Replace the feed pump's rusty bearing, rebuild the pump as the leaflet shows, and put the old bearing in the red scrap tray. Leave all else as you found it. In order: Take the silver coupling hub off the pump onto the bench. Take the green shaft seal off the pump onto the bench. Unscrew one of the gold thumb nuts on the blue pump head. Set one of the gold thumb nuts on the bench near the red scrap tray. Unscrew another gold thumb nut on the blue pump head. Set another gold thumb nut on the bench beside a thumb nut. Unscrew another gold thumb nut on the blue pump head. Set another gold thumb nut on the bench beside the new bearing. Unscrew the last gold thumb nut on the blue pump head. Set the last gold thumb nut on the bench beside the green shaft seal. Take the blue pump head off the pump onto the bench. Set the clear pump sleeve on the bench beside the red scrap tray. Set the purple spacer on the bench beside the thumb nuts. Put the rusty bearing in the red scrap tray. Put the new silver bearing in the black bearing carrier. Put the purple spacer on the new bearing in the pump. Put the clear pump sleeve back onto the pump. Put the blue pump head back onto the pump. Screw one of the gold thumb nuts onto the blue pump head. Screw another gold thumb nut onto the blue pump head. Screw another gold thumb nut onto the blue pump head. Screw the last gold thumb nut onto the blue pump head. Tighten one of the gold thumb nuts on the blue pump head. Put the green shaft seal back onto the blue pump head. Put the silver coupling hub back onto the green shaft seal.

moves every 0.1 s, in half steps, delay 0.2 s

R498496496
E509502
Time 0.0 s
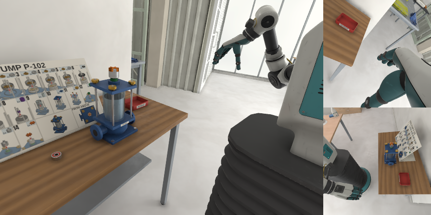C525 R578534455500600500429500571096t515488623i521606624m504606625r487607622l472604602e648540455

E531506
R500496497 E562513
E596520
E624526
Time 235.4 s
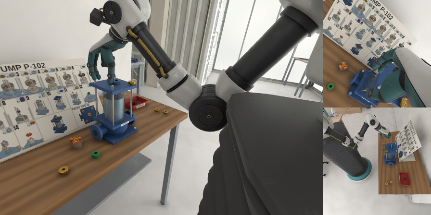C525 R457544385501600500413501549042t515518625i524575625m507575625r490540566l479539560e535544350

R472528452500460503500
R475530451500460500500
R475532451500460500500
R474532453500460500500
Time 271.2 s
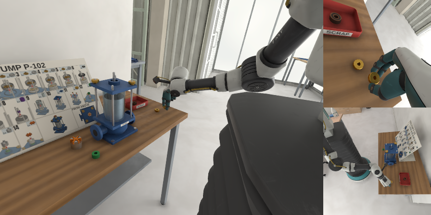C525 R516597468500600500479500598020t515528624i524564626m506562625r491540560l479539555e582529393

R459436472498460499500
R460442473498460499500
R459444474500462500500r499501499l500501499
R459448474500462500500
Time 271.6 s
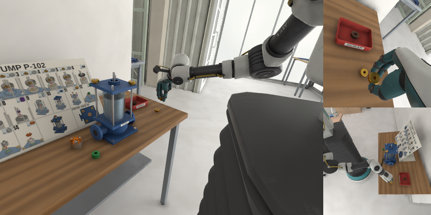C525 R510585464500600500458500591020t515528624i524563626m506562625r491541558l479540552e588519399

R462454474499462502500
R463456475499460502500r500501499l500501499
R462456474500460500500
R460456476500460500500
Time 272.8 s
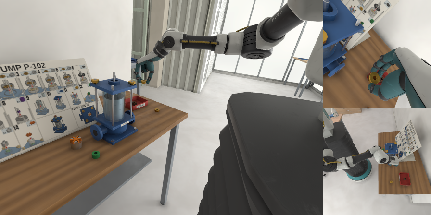C525 R485559448500600500404500527020t515528624i524563626m506562625r490542556l478542551e582505409

R454462471500460500500
R451462468500462500500
R450460467500462500500
R448462466500464500500
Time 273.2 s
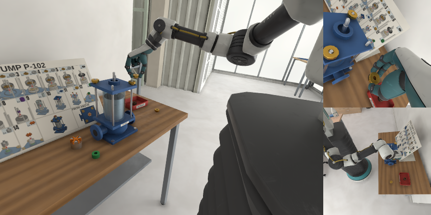C525 R476552443500600500400500500020t515528624i524563626m506562625r490542556l478542551e572511407

R448464466500466500500
R449470464500470500500
R452476467500474500500
R461490471500480500500
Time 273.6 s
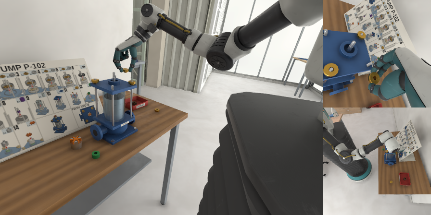C525 R465545437500600500403500475020t515528624i524563626m506562625r490542556l478542551e555515403

R472502477500486500500
R486512486
R497512495
R501506498502500501500
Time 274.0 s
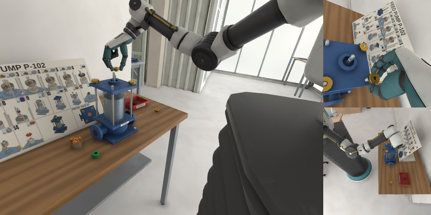C525 R458544432500600499407500463020t515528624i524563626m506562625r490542556l478542551e542516398

R503500497
hold
hold
hold
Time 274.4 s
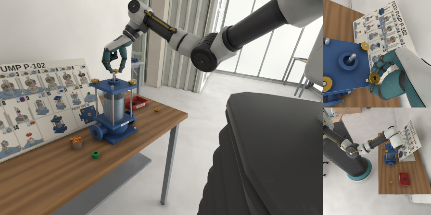C525 R457547432500600500407500462020t515528624i524563626m506562625r490542556l478542551e541517397

R501498498498500499500
R500500500
R498502499497500497500
R500502497
R500504497
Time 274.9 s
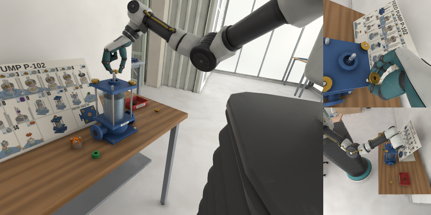C525 R457547432500600499407500462020t515528624i524563626m506562625r490542556l478542551e540516397

R503508497
R503510497
R503512497
R501510498
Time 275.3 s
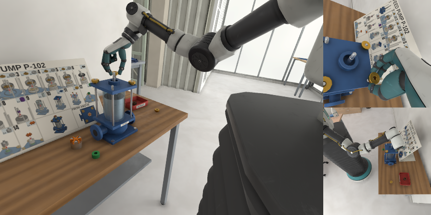C525 R457549432501600498407500462020t515528624i524563626m506562625r490542556l478542551e539516396

R501508498500506500500
R501502498501538498500
R501500498501574498500
R503500497501596498500
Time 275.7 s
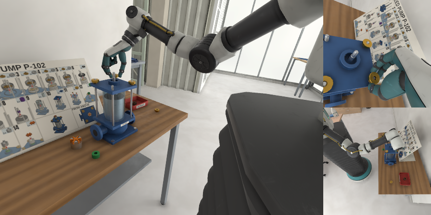C525 R457552432501600498406500466020t515528625i524563626m506562624r490542556l478542551e539517396

R501500498501602498500
R500500497501584498500
R500500497500546500500t503515496m500495499r500501500
hold
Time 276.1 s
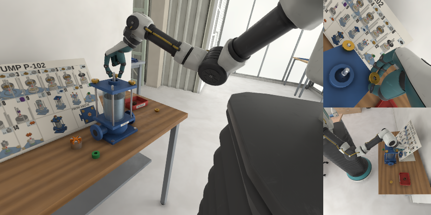C525 R457552432501600497404502528020t515528625i524563626m506562624r490542556l478542551e547526392

hold
hold
Rt501508498i499495499m500498499
R498500499501498498500t499500500i500499500m500501500
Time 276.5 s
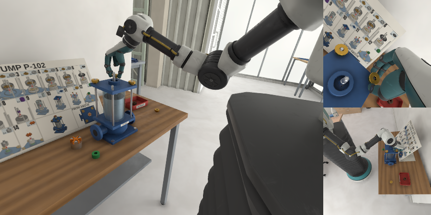C525 R457552432501600497408502540020t515527625i524563626m506561625r490543556l478542551e547528389

R490498502503500500500t500498500i500502500m500502500
R482498503504502501500t500497500i500505500m500505500
R471496495504502501500t500493499i500512499m500511500r500499502l500499501
R463496483t500495499i500511500m500511501r500500504l501497503
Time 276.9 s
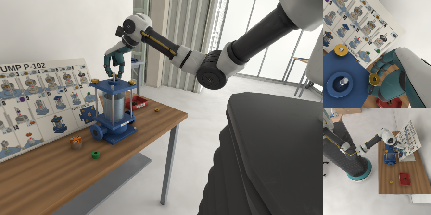C525 R456552432501600498408501540026t515522625i524564626m506563625r490543556l478542551e545528389

R458498489r500499503l500499504
R458498504t503505499i499502500m500503500r500498506l500499503
R470496525t502510500r500498505l500501504
R486496540t498514499r500499505l501499504
